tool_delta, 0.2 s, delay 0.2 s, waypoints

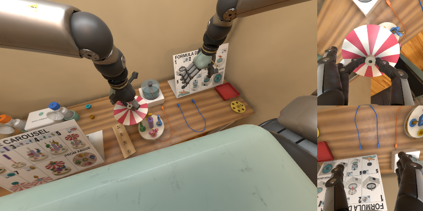R 201 400 407, 0 100 0, -96 0 -27, 126, tips 0 -75 145, 23 74 147, 0 74 147, -23 74 147. L -131 410 243, -2 100 1, 87 3 -50, 20, tips 0 20 144, 23 -82 144, 0 -17 146, -23 -77 145. Base. Camera 667, 0 86 52, 100 0 0

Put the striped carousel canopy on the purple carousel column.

R500500500 L517544500500500500485t500490496i500500500m500515494r500500500 B500500500
